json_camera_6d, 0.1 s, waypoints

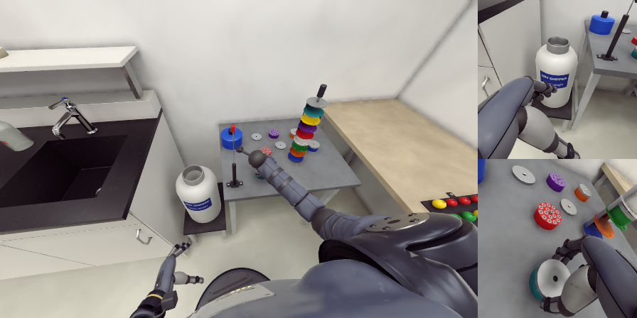R 122 55 826, -1 64 77, 60 -61 52, 60, tips 14 6 124, 24 80 125, 5 82 124, -10 43 56, -22 41 51. L -151 343 531, 55 25 80, 52 64 -56, 96, tips 15 12 123, 21 -106 124, 4 -106 125, -13 -107 122, -28 -104 102. Base. Head -21 49. Camera 1135, 0 -66 -75
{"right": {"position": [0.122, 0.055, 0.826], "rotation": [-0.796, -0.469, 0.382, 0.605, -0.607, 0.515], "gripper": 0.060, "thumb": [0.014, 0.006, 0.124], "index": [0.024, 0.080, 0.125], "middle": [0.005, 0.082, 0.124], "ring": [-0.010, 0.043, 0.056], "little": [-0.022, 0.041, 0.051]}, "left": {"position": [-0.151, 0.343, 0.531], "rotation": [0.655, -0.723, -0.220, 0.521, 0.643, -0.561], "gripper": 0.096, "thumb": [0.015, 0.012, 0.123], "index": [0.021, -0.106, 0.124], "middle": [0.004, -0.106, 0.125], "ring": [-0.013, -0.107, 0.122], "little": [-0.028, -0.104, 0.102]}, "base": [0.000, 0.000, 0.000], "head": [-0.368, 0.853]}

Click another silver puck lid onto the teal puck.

{"right": {"position": [0.122, 0.051, 0.822], "rotation": [-0.796, -0.465, 0.387, 0.605, -0.603, 0.520], "gripper": 0.068, "thumb": [0.014, 0.001, 0.123], "index": [0.023, 0.085, 0.125], "middle": [0.005, 0.087, 0.124], "ring": [-0.010, 0.043, 0.056], "little": [-0.022, 0.041, 0.051]}, "left": {"position": [-0.151, 0.342, 0.531], "rotation": [0.655, -0.723, -0.219, 0.521, 0.643, -0.562], "gripper": 0.096, "thumb": [0.015, 0.012, 0.123], "index": [0.021, -0.106, 0.124], "middle": [0.004, -0.106, 0.125], "ring": [-0.013, -0.107, 0.122], "little": [-0.028, -0.104, 0.102]}, "base": [0.000, 0.000, 0.001], "head": [-0.363, 0.854]}
